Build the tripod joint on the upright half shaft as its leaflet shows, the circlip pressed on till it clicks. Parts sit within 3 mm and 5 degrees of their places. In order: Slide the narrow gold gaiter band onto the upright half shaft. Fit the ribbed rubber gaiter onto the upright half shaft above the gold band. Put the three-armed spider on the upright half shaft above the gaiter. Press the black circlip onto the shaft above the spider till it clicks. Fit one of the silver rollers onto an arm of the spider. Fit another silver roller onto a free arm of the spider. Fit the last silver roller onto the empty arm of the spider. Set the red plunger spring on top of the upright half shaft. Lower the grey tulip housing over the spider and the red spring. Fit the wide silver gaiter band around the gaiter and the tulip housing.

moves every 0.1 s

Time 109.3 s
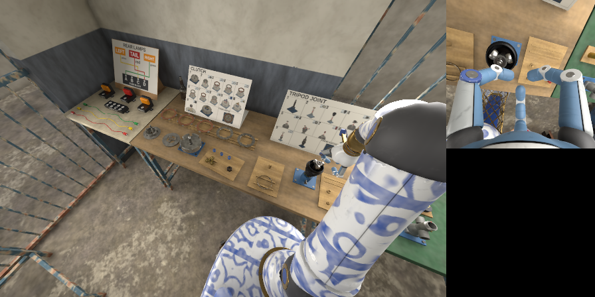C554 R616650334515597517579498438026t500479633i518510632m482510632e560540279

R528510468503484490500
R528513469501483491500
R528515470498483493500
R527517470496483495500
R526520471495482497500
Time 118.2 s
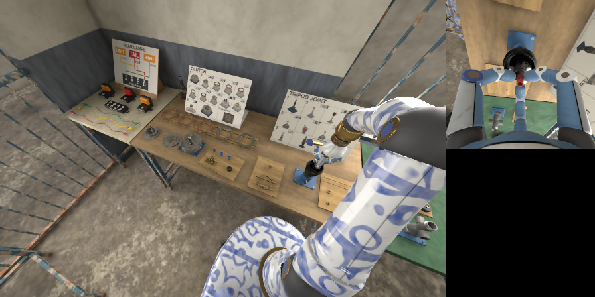C554 R607655342500600500569500572020t500481632i515508633m485508633e572546284

hold
hold
hold
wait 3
R500488500t500495500i504503500m496503500
R500477501500498499500t500489501i509506500m491506500
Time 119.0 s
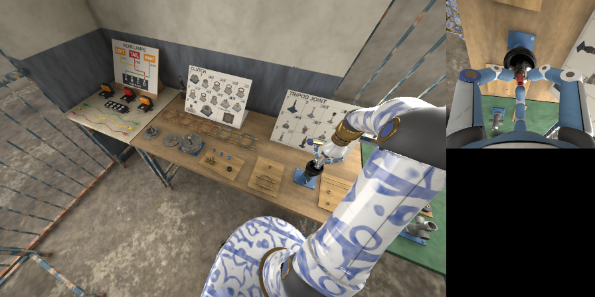C554 R607653342500600500569500572028t500478632i519510633m481511633e571546284

R500472510503489496500
R499474521507478493500t500494500
R499482528507470491500
R499490529505467490500
R499495532503467490500
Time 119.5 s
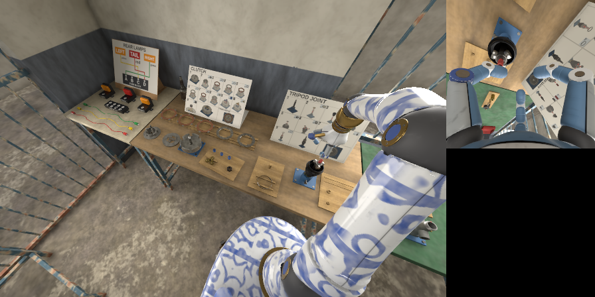C554 R607642353510599511533486593048t500468633i527516633m473516633e569543281

R499498532502469490500
R500503526501477491500
R500506519500486494500
R499505510500493497500
hold
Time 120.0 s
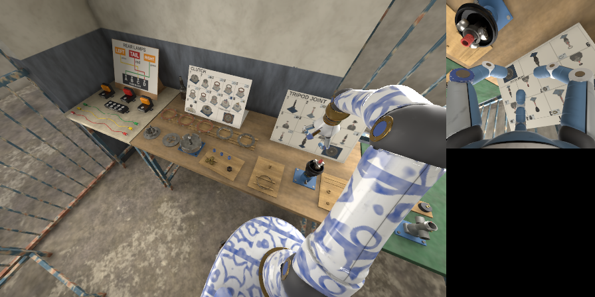C554 R607644366517597517495483598048t500468633i527516633m473516633e570547286

hold
hold
hold
B500501500
B500503500
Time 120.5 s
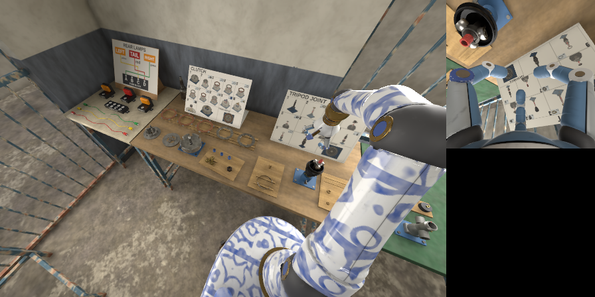C554 R607644366517597518495483598048t500468633i527516633m473516633e570547286

B501507500
B501511500
B501515500
B501519500
B502522500
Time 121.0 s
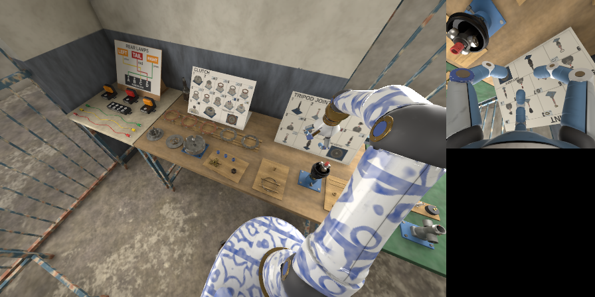C554 R607644366517597518495483598048t500468633i527516633m473516633e571547286

B502525500
B502529500
B502533500
B502536500
B503538500
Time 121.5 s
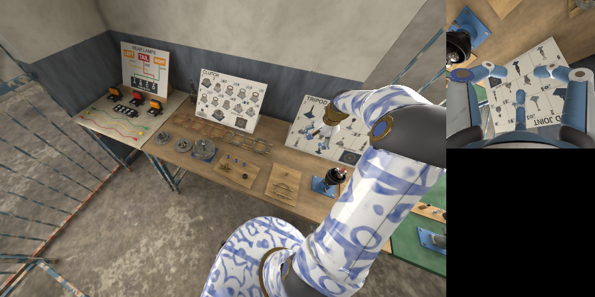C554 R607644366517597518495483598048t500468633i527516633m473516633e572547285

B503541500
B503544500
B503547501
B504550501
B504552500
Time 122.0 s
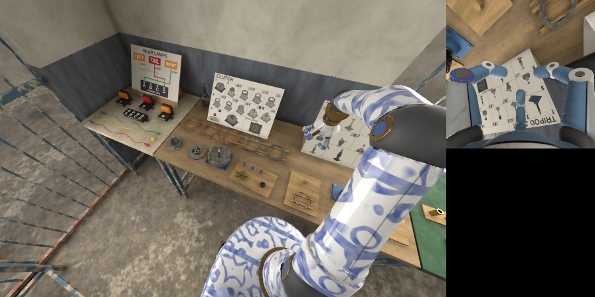C554 R607644366517597518495483598048t500468633i527516633m473516633e572547285

B504554500
B504555500
B504556500
B504558500
B504560500
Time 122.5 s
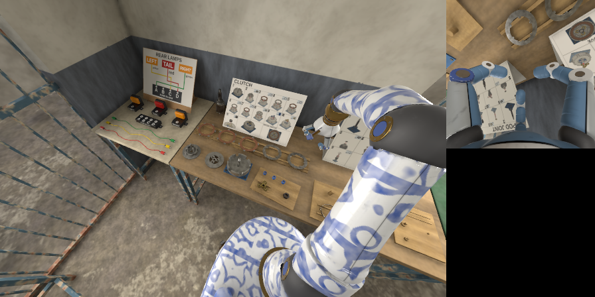C554 R607644366517597518495483598048t500468633i527516633m473516633e572547284

B505561500
B505561500
B504561500
B504562500
B504562501
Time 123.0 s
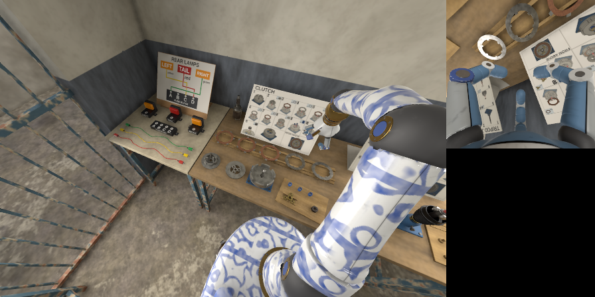C554 R607644366517597518495483598048t500468633i527516633m473516633e573547285

B505562501
B505561500
B504561500
B504560500
B504558500
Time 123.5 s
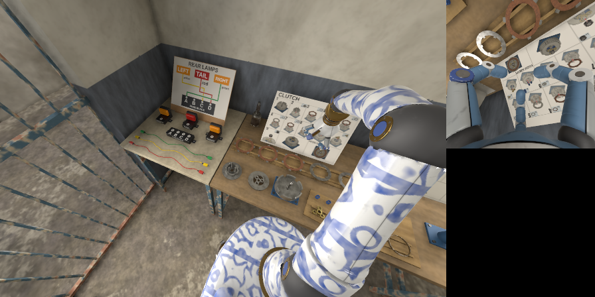C554 R607644366517597518495483598048t500468633i527516633m473516633e573547285

B504557500
R501500500 B504556500
B504554500
B504552500
B504549501
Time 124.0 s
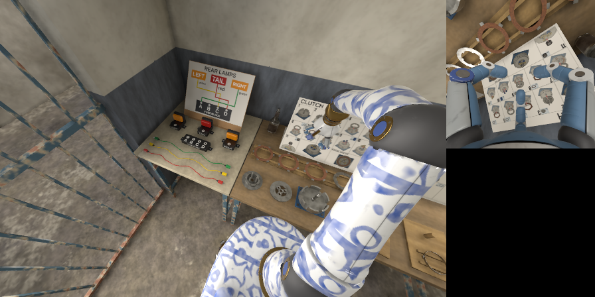C554 R607644366517597518495483598048t500468633i527516633m473516633e572547285

B503547501
B503545500
B503542500
B503539500
B503536500
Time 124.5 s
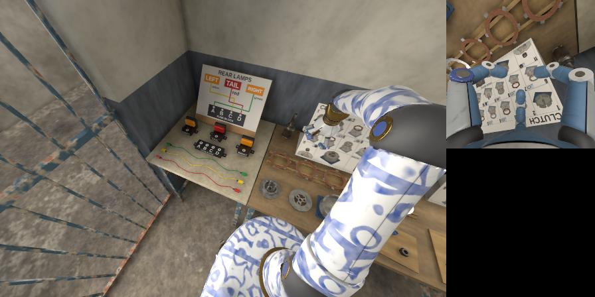C554 R607644366517597518495483598048t500468633i527516633m473516633e571547285

B502533500
B502529500
B502526500
B502522500
B501519500
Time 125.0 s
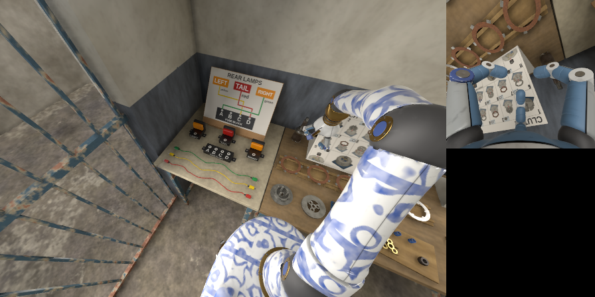C554 R607644366517597518495483598048t500468633i527516633m473516633e571547285

B501515500
B501512500
B501508500
hold
hold
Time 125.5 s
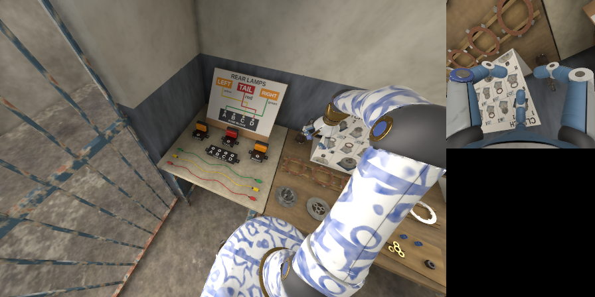C554 R607644366517597518495483598048t500468633i527516633m473516633e570547286

hold
hold
R500500502
R499500510
R499500520501500500500
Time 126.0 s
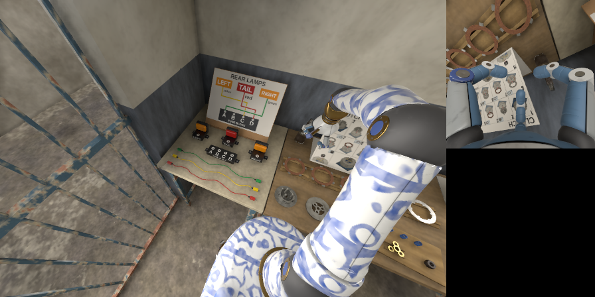C554 R606644369517597518495483598048t500468633i527516633m473516633e570548287

R501501530
R505501536502500501500
R508502539503500501500
R511503539503500501500
R513505538503500500500
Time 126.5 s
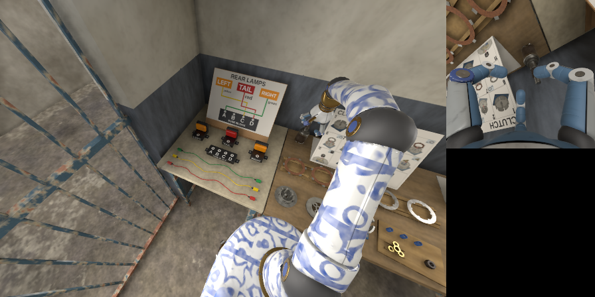C554 R610645388516597521496480598048t500468633i527516633m473516633e574560300

R515508538504500500500
R515510536
R515511533503499500500
R512511525
R509509517502500500500
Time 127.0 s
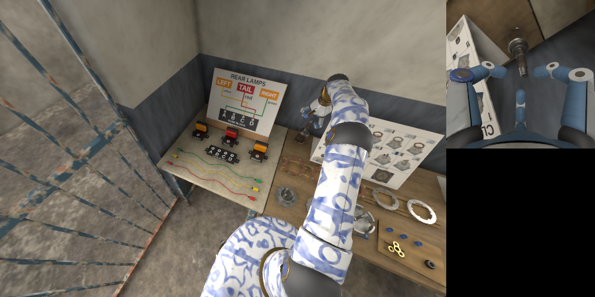C554 R617650405515596524495476597048t500468633i527516633m473516633e579581312

R504504509
hold
hold
hold
hold
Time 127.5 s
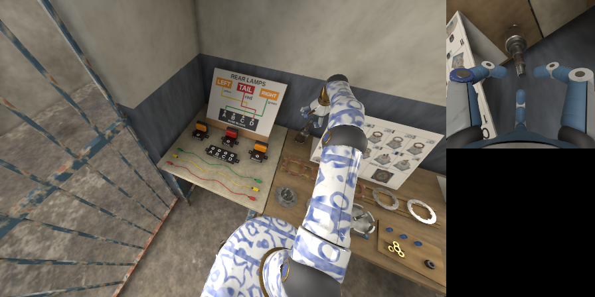C554 R618651406515596525495475597048t500468633i527516633m473516633e580586314

R501508502502505502500
R501517504504509505500
R501523505504510506500
R500525503502510505500t500502500i497498500m502499500
R500526501501509504500t500505500i495497500m504497500
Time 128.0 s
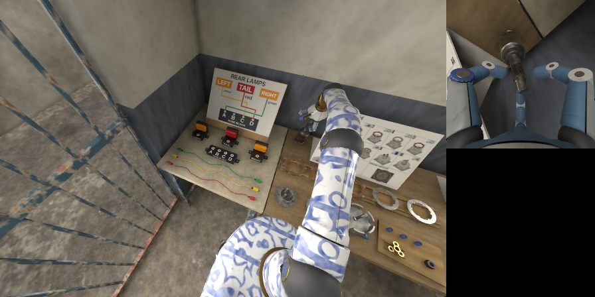C554 R618662408512596527513471595045t500469633i526515633m473516633e581590315

R500527500501508504500t500504500m504497500
R501524500501506504500m503498500
R501518500500505503500t500503499i498499499m502499499
R500510500500503502500t500502500i500500499m501500500
Rm501500500
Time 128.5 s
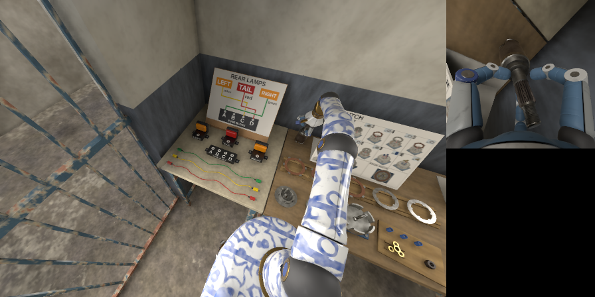C554 R618671408509596527523472593036t500474632i522513632m477513632e582596317

hold
Rt500502500i498499501m502499500
Rt500507500i493496501m507496500
Rt500511500i490494500m510494500
Rt500511500i490494500m510494500
Ri495497500m500500499
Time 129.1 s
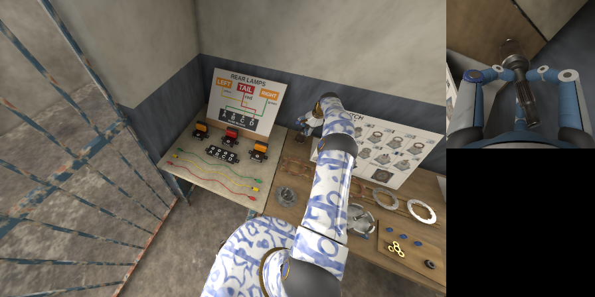C554 R618671408509596527523472593021t500482634i516509634m484510634e582596317

Rt500501497i495497496m505496495
Rt500507492i486492488m515490488
Rt500512489i480488481m522486482
Rt500510492i484491487m517490487
Rt500510493m516491488
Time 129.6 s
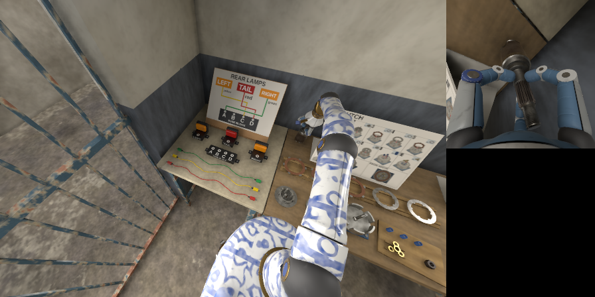C554 R618671408509596527523472593019t500482632i514507632m485509632e582597317

Ri485493489
Rm515491489
hold
R500498499
R500490498
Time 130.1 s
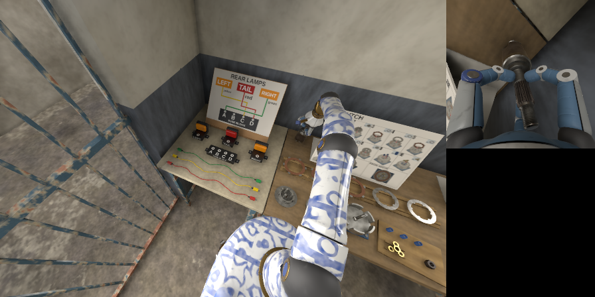C554 R618671408509596527523472593019t500482632i515507631m485509632e582596317

R498480495
R492471483t500512491i482493487m517490487
R485468466t500514490i481492485m519489485
R480475455t500515489i479491483m521489483
R478485451
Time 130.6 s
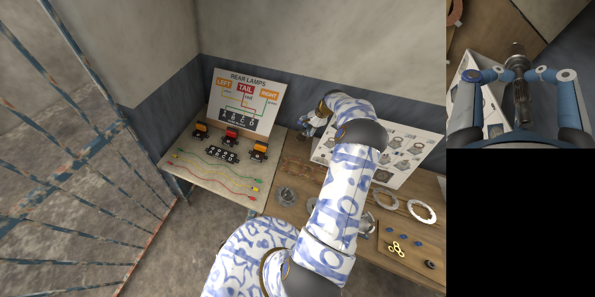C554 R612660396509596528523471593018t500482632i514506632m485508632e579572307

R477492450t500515488
R477493449499502500500
R476490450499508501500
R476486453500515503500
R476477456500521504500
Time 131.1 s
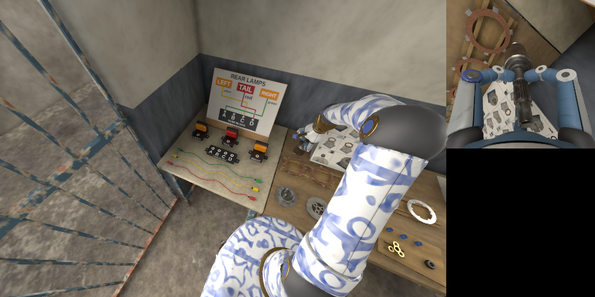C554 R600656369511596527534471589018t500482632i514507632m485508632e570549289

R477469460500525504500
R477462466500528505500
R478458471500530505500
R480454475499531504500
R481451478497530502500
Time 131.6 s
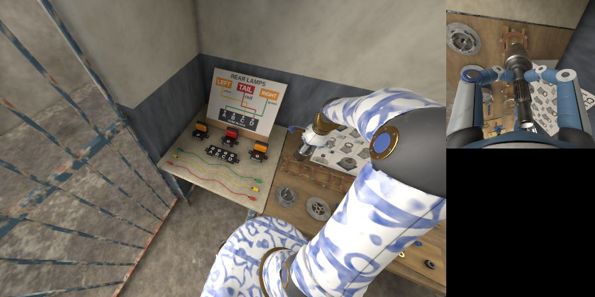C554 R589637351516597520575475561018t500482632i514507632m485508632e555536271

R483451482496525501500
R485456486496520500500
R488467491497514499500
R491480495498508499500
R495489498
